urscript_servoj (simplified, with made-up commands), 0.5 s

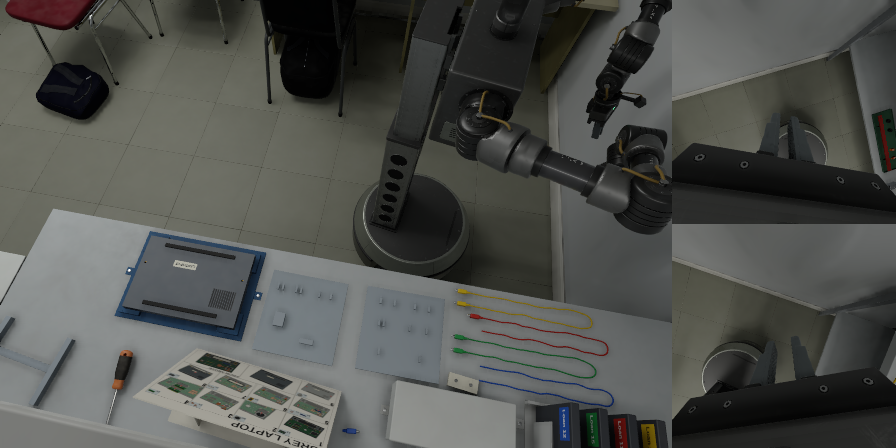R joints 103 21 -109 119 -68 -14 -35, 507 -121 122, 30 10 -95, 64 -76 13, 21. L joints 108 18 -115 129 -64 -17 -2, 457 117 123, 30 -11 -95, -33 -94 1, 13. Torso joints 737. Base. Camera -21 -991 1239, -15 41 -90, 93 36 0
right: servoj([1.7963, 0.3712, -1.9073, 2.0707, -1.1829, -0.2522, -0.6195])
right: rq_move(206)
left: servoj([1.8835, 0.3190, -2.0078, 2.2572, -1.1100, -0.2987, -0.0308])
left: rq_move(226)
set_torso([0.737])
set_base([0.000, 0.000, 0.0000])

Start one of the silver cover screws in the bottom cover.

right: servoj([1.7969, 0.3732, -1.9073, 2.0745, -1.1830, -0.2537, -0.6180])
left: servoj([1.8849, 0.3156, -2.0074, 2.2592, -1.1117, -0.2994, -0.0253])
set_base([0.063, -0.011, -0.3437])
